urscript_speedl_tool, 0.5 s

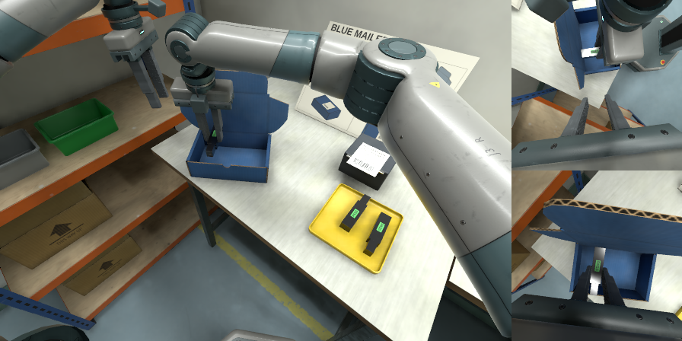R -114 426 503, 1 99 14, 99 0 -11, 24. L -248 338 548, 10 99 -3, -11 -2 -99, 40. Base. Head 9 48. Camera 526, 0 75 66, 100 0 0

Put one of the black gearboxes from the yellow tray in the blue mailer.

speedl(in_tool([-0.007, -0.014, 0.032, 0.00, 0.00, -0.02]), a=5) # right
rq_move(255) # right
speedl(in_tool([-0.001, 0.000, 0.000, 0.00, 0.00, 0.00]), a=5) # left
rq_move(175) # left
set_base([0.000, 0.000, 0.000])
set_head([0.00, 0.00])
